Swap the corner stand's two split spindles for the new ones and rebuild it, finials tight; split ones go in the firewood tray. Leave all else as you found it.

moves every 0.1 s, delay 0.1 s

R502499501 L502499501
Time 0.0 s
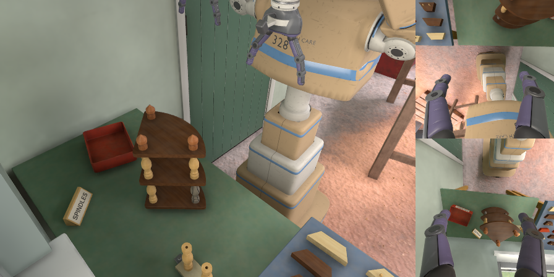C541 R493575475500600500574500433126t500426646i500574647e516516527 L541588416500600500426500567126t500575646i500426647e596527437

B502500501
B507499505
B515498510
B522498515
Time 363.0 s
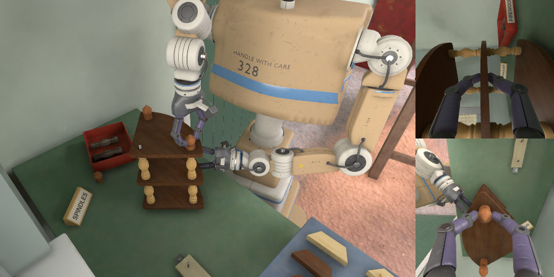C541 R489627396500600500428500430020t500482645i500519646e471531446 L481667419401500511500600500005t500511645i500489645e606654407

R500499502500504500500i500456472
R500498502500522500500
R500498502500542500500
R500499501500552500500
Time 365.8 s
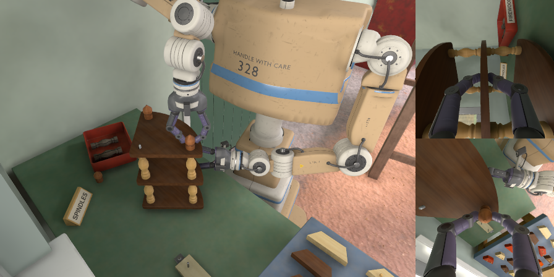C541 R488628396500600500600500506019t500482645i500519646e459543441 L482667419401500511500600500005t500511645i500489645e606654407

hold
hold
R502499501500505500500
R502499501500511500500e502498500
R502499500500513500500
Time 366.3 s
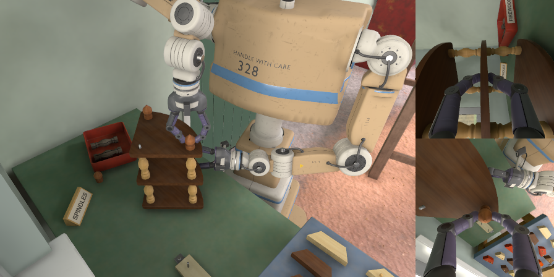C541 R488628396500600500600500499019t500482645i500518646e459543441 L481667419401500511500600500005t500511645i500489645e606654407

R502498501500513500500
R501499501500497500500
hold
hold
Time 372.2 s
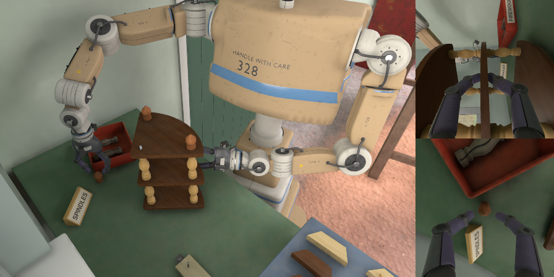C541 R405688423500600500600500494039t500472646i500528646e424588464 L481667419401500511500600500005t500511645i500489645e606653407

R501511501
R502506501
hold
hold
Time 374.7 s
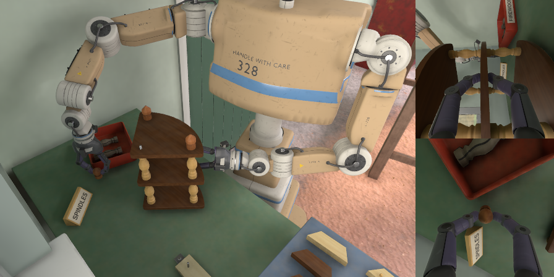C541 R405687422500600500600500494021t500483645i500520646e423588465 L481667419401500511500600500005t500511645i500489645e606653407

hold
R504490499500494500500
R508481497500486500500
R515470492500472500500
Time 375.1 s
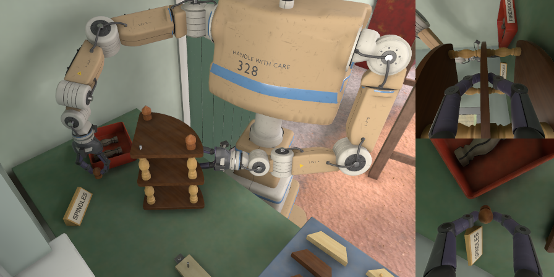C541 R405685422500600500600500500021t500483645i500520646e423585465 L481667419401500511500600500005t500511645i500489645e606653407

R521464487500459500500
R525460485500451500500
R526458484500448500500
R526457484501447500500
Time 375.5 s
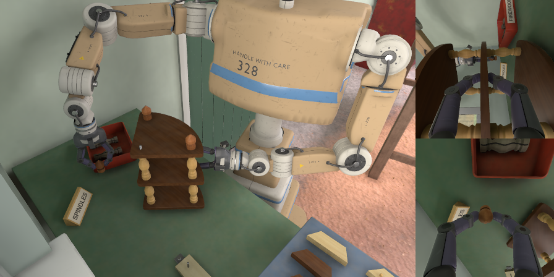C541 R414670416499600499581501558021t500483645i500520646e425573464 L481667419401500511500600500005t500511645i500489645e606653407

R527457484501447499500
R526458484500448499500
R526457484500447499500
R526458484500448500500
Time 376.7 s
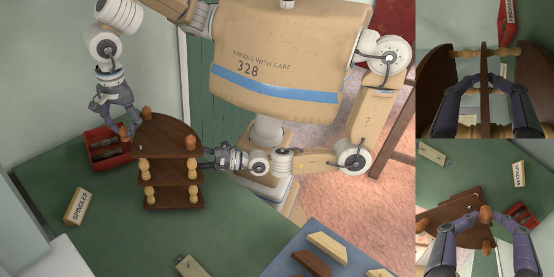C541 R449618397500600500401500517021t500483645i500520646e452537452 L481667419401500511500600500005t500511645i500489645e606653407

R519484495500473499500
R510497498500486499500
R504504500
R501505501
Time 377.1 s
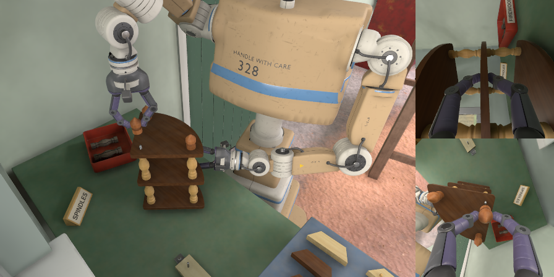C541 R456614395500600500402500482021t500483645i500520646e456535451 L481667419401500511500600500005t500511645i500489645e606653407

R501501501
R501499501500500500500
hold
hold
hold
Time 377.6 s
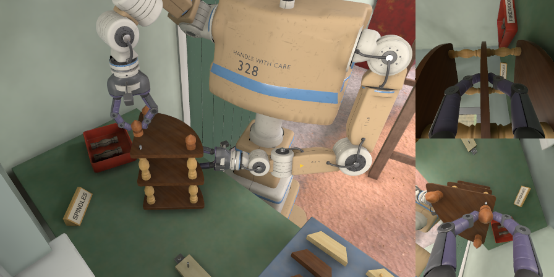C541 R456615395500600500402500482021t500483645i500520646e456535451 L481667419401500511500600500005t500511645i500489645e606653407

hold
R501499501
R501500502
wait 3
R501506501
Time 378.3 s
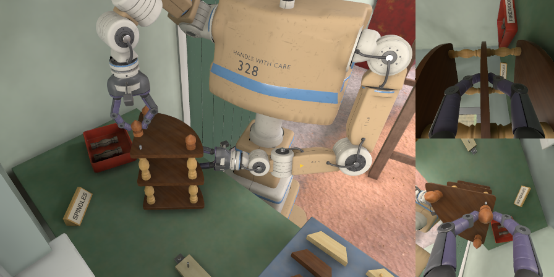C541 R456615395500600500402500482021t500483645i500520646e455535451 L481667419401500511500600500005t500511645i500489645e606653407

R500514501
R500518501
R501517501
R501513501
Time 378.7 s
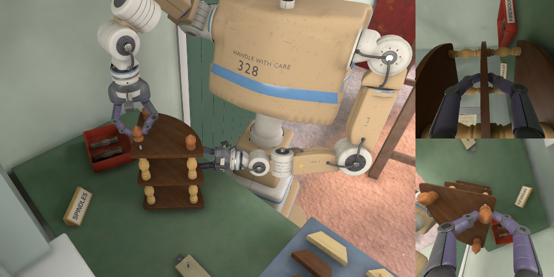C541 R455622395500600500402500482021t500483645i500520646e452539450 L481667419401500511500600500005t500511645i500489645e606653407

R501507501
R501505501
R502504501
hold
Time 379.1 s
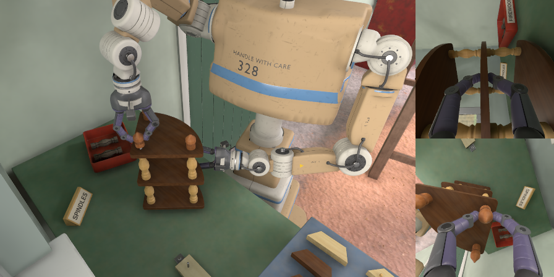C541 R455626395500600500402500482021t500483645i500520646e451540449 L481667419401500511500600500005t500511645i500489645e606653407

R501499501
hold
hold
R501498501500504501500
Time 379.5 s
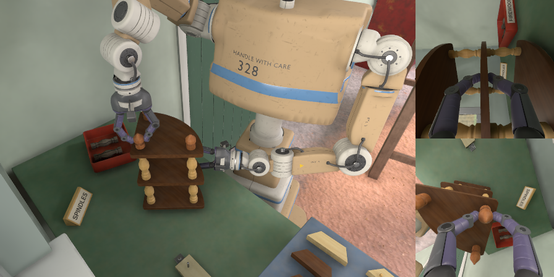C541 R455626395500600500402500482021t500483645i500520646e451540449 L481667419401500511500600500005t500511645i500489645e606653407

R501499500500523501500
R502500500500544500500
R501500501500555500500
R500500501500556500500
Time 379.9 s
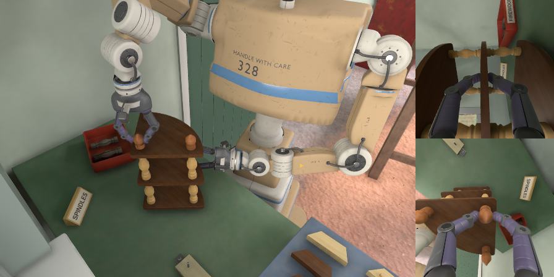C541 R455626395500600500403500525021t500483645i500520646e449543449 L481667419401500511500600500005t500511645i500489645e606653407

R501500500500557500500
R501500500500557500500
R501500501500557501500
R501500501501556501500
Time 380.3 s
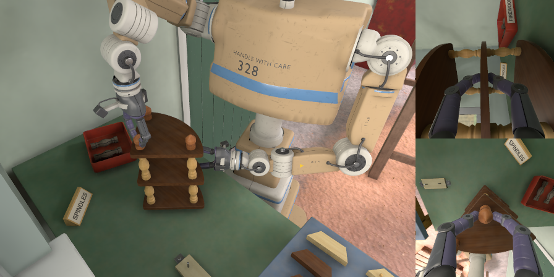C541 R455627395500600500454500589021t500483645i500520646e446547448 L481667419401500511500600500005t500511645i500489645e606653407

R501500501500556500500
R501500501500556500500
R500500502500557500500
R501500502500558500500
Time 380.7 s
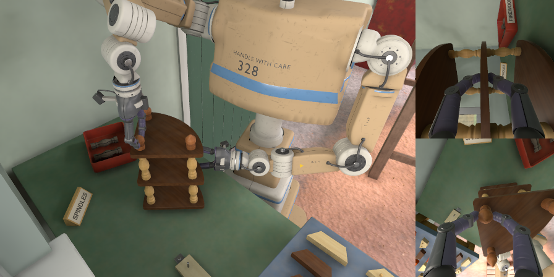C541 R455627395500600500535500594021t500483645i500520646e444551447 L481667419401500511500600500005t500511645i500489645e606653407

R501500502500557500500
R501500501501556500500
R501500501501557500500
R502500501500556500500
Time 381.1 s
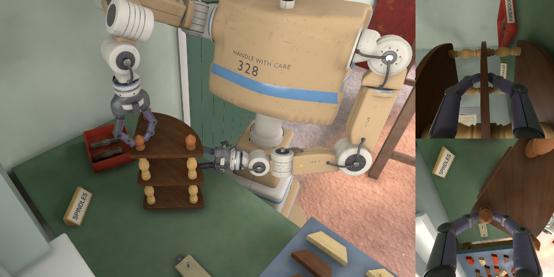C541 R455627395500600500593500537021t500483645i500520646e444552447 L481667419401500511500600500005t500511645i500489645e606653407

R502500502500556500500
R502500502500557500500
R502499501501557500500
R502499501501556500500
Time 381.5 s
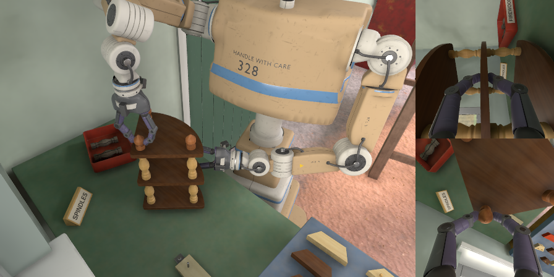C541 R455627395500600500590500456021t500483645i500520646e444552447 L481667419401500511500600500005t500511645i500489645e606653407

R502500501500557500500
R502499501500556501500
R502499501500558500500
R502499500500556500500t500517493i500472487
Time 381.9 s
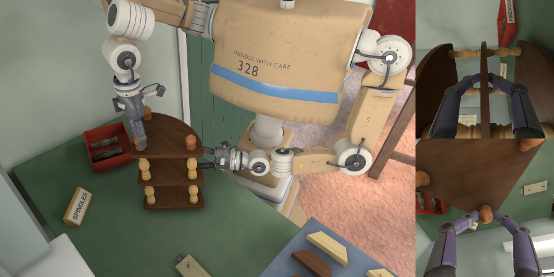C541 R455627396500600500527500404021t500483645i500520646e444552447 L481667419401500511500600500005t500511645i500489645e606653407

R502499500500556500500
R502500500500552500500
R502500501500534500500
R501499501500512500500
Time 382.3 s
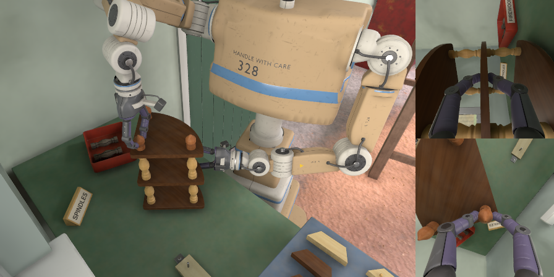C541 R455627395500600500452500412021t500482645i500520646e444552447 L481667419401500511500600500005t500511645i500489645e606653407

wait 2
Rt500509497i500485495
Rt500499500i500499500
Rt500498500i500502500
R502500501t500496500i500504500
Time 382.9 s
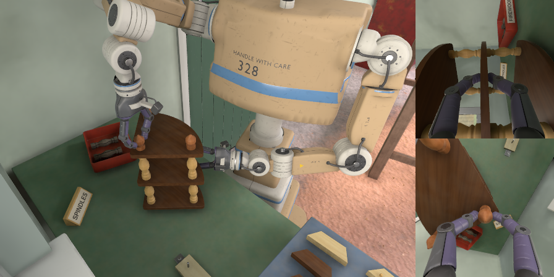C541 R455627395500600500448500414025t500480646i500521646e444552447 L481667419401500511500600500005t500511645i500489645e606653407

hold
hold
Rt500497500
hold
R501498501500488500500e506491500
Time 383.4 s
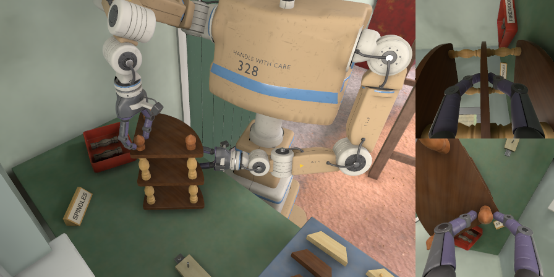C541 R455628395500600500448500414031t500476646i500524646e444552447 L481667419401500511500600500005t500511645i500489645e606653407

R501498500500466500500t500499500i500501500e513478503
R502498501500449500500t500499500
R501498502500444500500i500501501e510486503
R501499501500443500500
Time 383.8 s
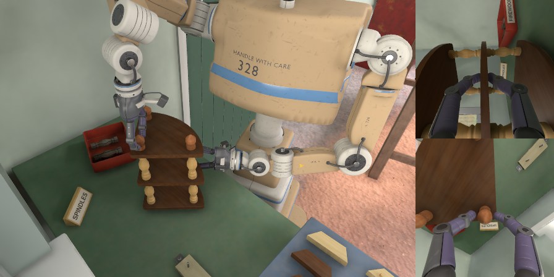C541 R455628395500600500510500401033t500475646i500525646e448545449 L481667419401500511500600500005t500511645i500489645e606653407

R501498501499444500500
R501499501499444500500
R501499501500444500500e501500498
R501498500500443500500
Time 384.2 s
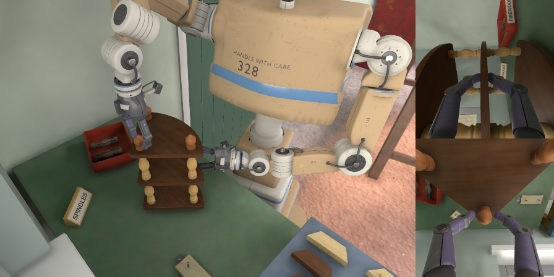C541 R455628395500600500581500441034t500474646i500525647e449542449 L481667419401500511500600500005t500511645i500489645e606653407

R501499500500444500500e501502498
R502499501500444500500e499504498
R502499501500443500500
R501498501500444500500e502500498
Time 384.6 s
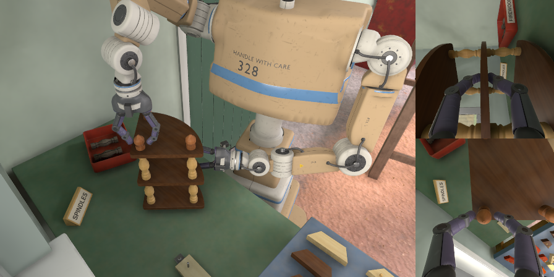C541 R455628395500600500598500519034t500474646i500525647e449542449 L481667419401500511500600500005t500511645i500489645e606653407

R501498501500442500500
R501499501499442500500e500501499
R501499501499444500500e498503498
R501499501500444500500
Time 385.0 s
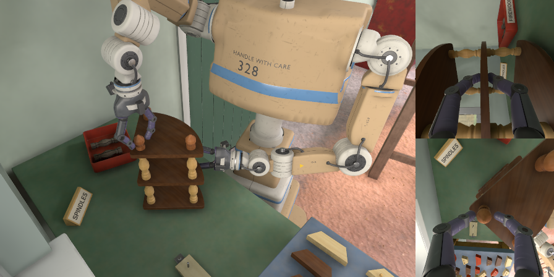C541 R455628395500600500551500586034t500474646i500525647e449542449 L481667419401500511500600500005t500511645i500489645e606653407

R502498500500443500500e501502497
R502498501499442500500
R501499501499443500500e500502499
R501499501500444500500e500504497
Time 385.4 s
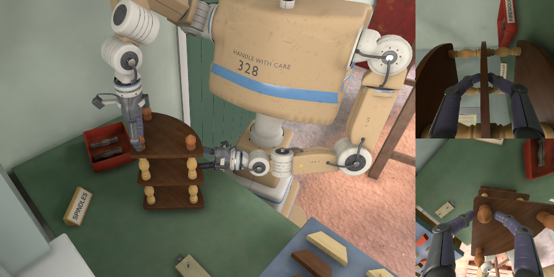C541 R455628395500600500470500596034t500474646i500525647e449542449 L481667419401500511500600500005t500511645i500489645e606653407

R501498501500443500500
R501498501500442500500e501501498
R502499501500442500500
R501499501500444500500e501501498
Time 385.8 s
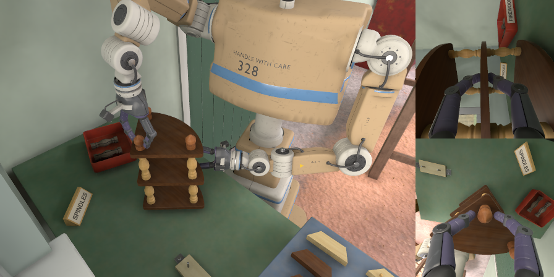C541 R455628395500600500409500542034t500474646i500525647e450542449 L481667419401500511500600500005t500511645i500489645e606654407

R501498501499443500500
R501498501499456500500
R502498501500477500500
hold
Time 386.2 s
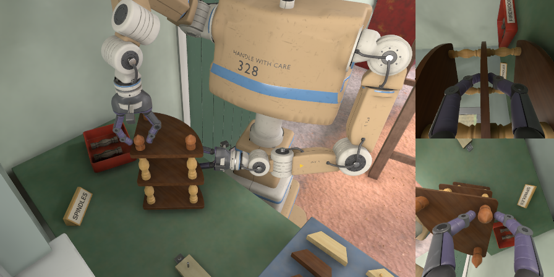C541 R455628395500600500402500481034t500474646i500525647e450541449 L481667419401500511500600500005t500511645i500489645e606653407

hold
hold
R500498500t500505500i500494500
R499498500
Ri500494500
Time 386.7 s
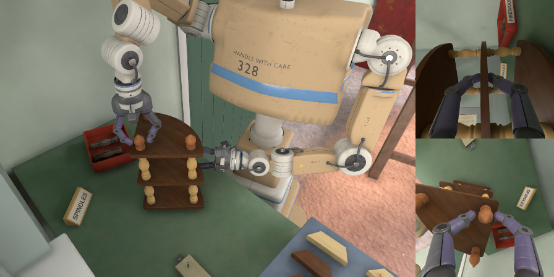C541 R455627395500600500402500482030t500477646i500523647e451541449 L481667419401500511500600500005t500511645i500489645e606653407

R501498501500504500500t500505500i500494500
R501498501500523500500t500504499i500493498
R501498501500544500500t500514495i500478491
R501499501500554501500t500523489i500466481
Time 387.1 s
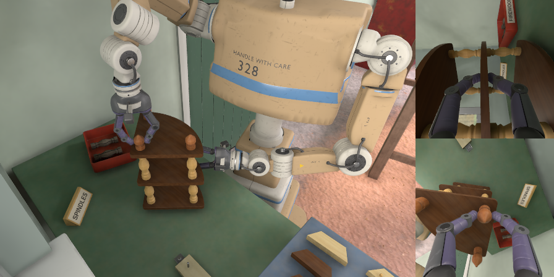C541 R455627395500600500401500515023t500480646i500519647e449543449 L481667419401500511500600500005t500511645i500489645e606653407

R502499501500556501500t500526487i500463478
R502498500500556500500t500527487i500463479
R501498500500557500500t500526488e500504497
R501498501500556500500
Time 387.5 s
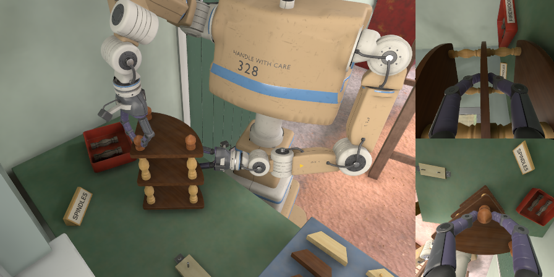C541 R455627395500600500437500577020t500481645i500518646e447546448 L481667419401500511500600500005t500511645i500489645e606654407

R502498501500555501500e502500498
R501498501500557500500e504497498
R501498501500558500500
R501498501500556500500e502500498
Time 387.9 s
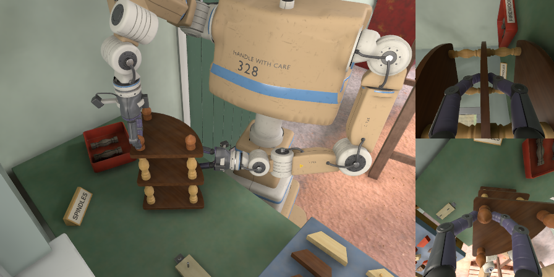C541 R455627395500600500514500599020t500481645i500518646e447546449 L481667419401500511500600500005t500511645i500489645e606654407

R501498500500556500500
R502498500500556500500e502499497
R501498501500557500500
R501498501501557500500e503499498
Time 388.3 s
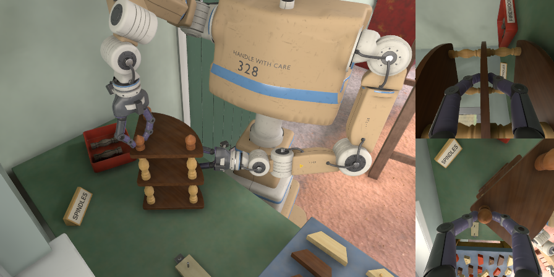C541 R455627395500600500582500557020t500481645i500518646e447546449 L481667419401500511500600500005t500511645i500489645e606653407

R501498501501558500500
R501498501500556501500e502500498
R501498501500557500500e502499499
R501497501500557500500e502500498
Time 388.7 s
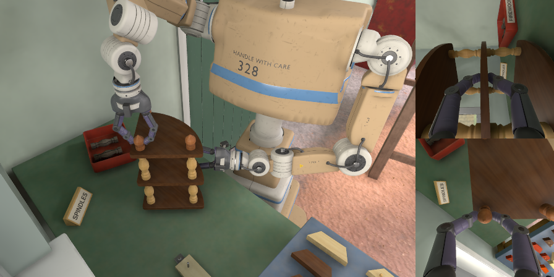C541 R455628395500600500594500466020t500481645i500518646e447545449 L481667419401500511500600500005t500511645i500489645e606654407

R501498500500556500500e502500498
R501498500500557500500
R501497501500557500500e502500498
R501498501500557500500
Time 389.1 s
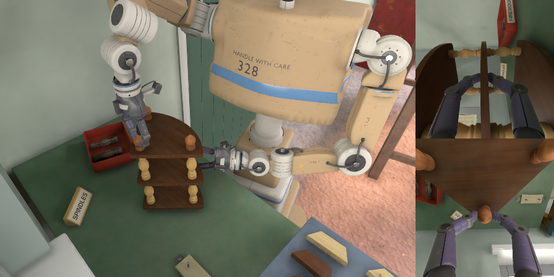C541 R455628395500600500547500412020t500481645i500518646e447546449 L481667419401500511500600500005t500511645i500489645e606654407

R501498501500557501500e503499498
R501497501500557500500
R502497501500553500500
R502498501500534500500
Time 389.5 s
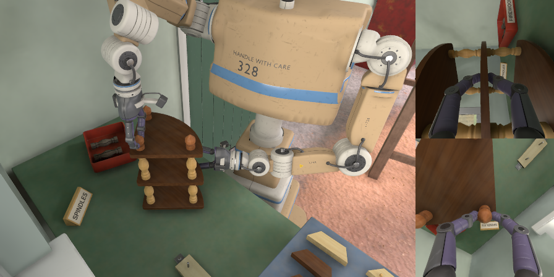C541 R455627395500600500467500406020t500481645i500518646e446547448 L481667419401500511500600500005t500511645i500489645e606654407

Re502499498
R502497501500502500500
hold
Rt500520492i500470486
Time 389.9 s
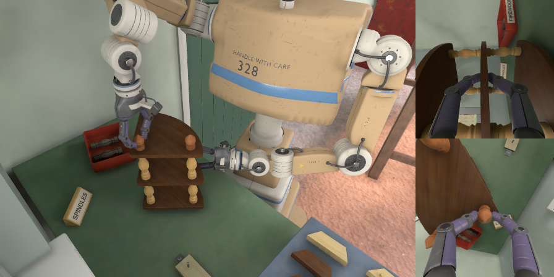C541 R455627395500600500449500414020t500481645i500518646e446547448 L481667419401500511500600500005t500511645i500489645e606653407

Rt500507498i500489497
Rt500499500i500501500
R501498501t500497500i500503500
Rt500495499i500505499
Rt500495499i500506499
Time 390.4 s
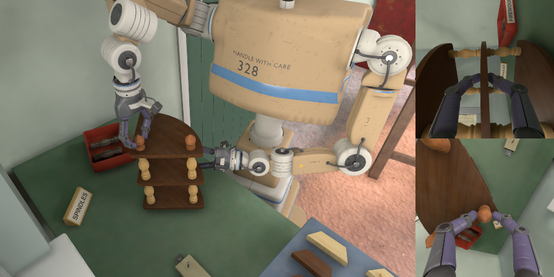C541 R455627395500600500449500414027t500477646i500521647e446547448 L481667419401500511500600500005t500511645i500489645e606653407

Rt500496500i500504500
Rt500499500
R502499501500496500500t500500501
R502499500500477500500
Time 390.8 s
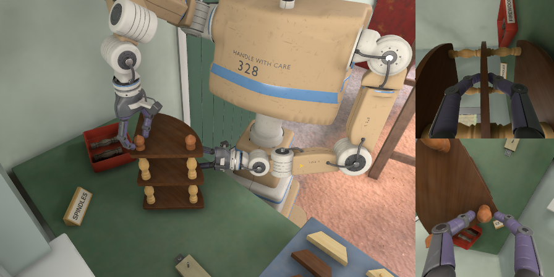C541 R455627395500600500454500411034t500474646i500525647e446547448 L481667419401500511500600500005t500511645i500489645e606653407

R501498500500456500500
R501498501500445500500
R502499501500444500500e507491501
R501499501499444500500
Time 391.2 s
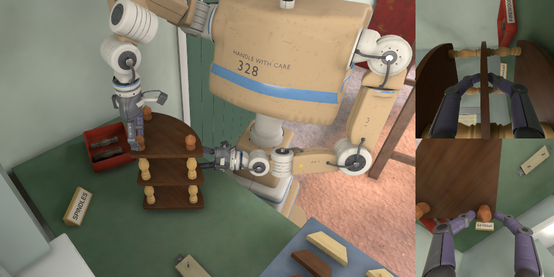C541 R455627395500600500520500402034t500474646i500525647e448544449 L481667419401500511500600500005t500511645i500489645e606653407

R501498501500443500500
R501498501500443500500e503499499
R502498501500444500500e501502498
R501499501500443500500e499503499
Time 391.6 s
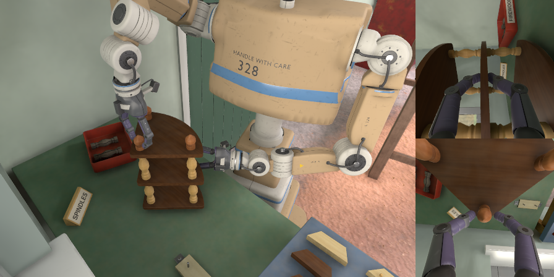C541 R455627395500600500586500450034t500474646i500525647e449542449 L481667419401500511500600500005t500511645i500489645e606654407

R501499501500443500500
R501499501500443500500e501501498
R502498501499444500500
R501498501499444500500e500501499
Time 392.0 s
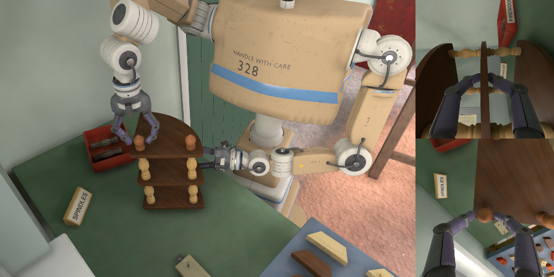C541 R455627395500600500595500531034t500474646i500525647e450542449 L481667419401500511500600500005t500511645i500489645e606653407

R501498501500443500500e500503497
R501499500500444500500
R502499501500444500500e501502498
R502499501499444500500
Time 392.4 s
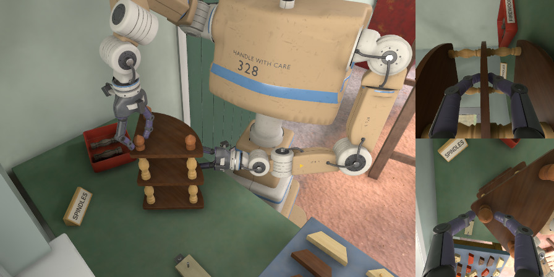C541 R455627395500600500541500591034t500474646i500525647e450542449 L481667419401500511500600500005t500511645i500489645e606654407

R501499501499443500500e500502498
R501498501500444500500e500502497
R501498501500443500500
R502499501500442500500e501501498
